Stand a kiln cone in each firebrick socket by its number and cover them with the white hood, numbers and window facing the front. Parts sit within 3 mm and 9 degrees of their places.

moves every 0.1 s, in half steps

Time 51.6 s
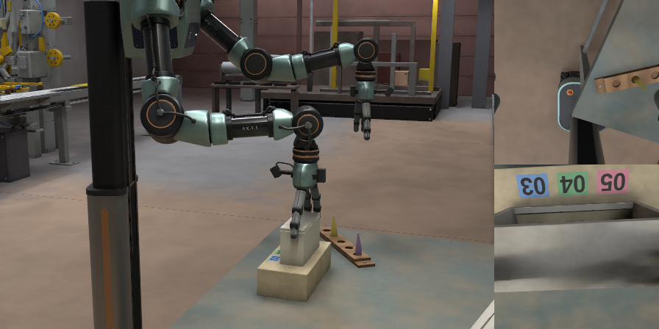C512 R535607606499600501533499594126t500416640i512579643m488579643e455546608 L587570719500600500497500400126t500575645i512426647m488426647e509524735

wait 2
R498498502t500516506i500486505m500486505
Rt500505502i500495502m500495502
Rt500499500i500501500m500501500
R498492502t500498499i500502499m500502499
R498478502t500497498i500503498m500503498
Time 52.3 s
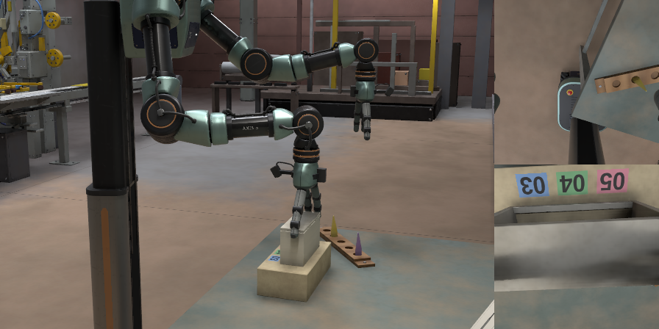C512 R535606606499600501533499594126t500413638i512581642m488581642e456546608 L587570719500600500497500400126t500575645i512426647m488426647e509524735

R496462501t500497497i500504497m500504497
R486450502t500492493i500511492m500511492
R475442503t500493495i500510493m500511493
R463440503i500508495
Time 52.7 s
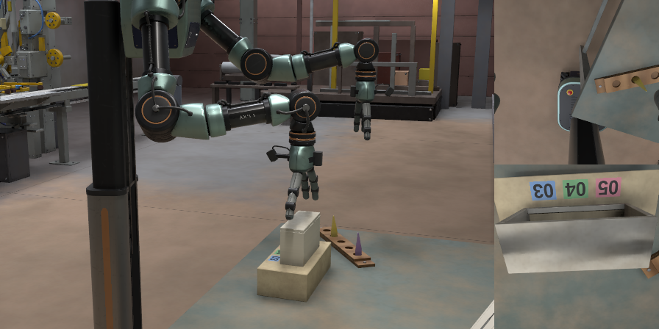C512 R532595606500600501533499594126t500406633i512591636m488591636e453544603 L587570719500600500497500400126t500575645i512426647m488426647e509524735

R457440502
R459450502i500502499
R471464502
R484482502
